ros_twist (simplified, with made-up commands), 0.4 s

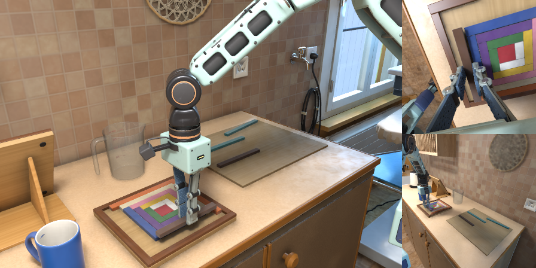R 468 318 61, 0 0 -100, 99 -17 0, 17. Base. Camera 38 783 513, 59 -71 -39, -77 -64 -1

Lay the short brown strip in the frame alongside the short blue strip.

twist: {linear: {x: 0.000, y: 0.007, z: -0.002}, angular: {x: 0.00, y: 0.00, z: 0.01}}
gripper: {position: 0.012}
cmd_vel: {linear: {x: 0.000, y: 0.000}, angular: {z: 0.000}}
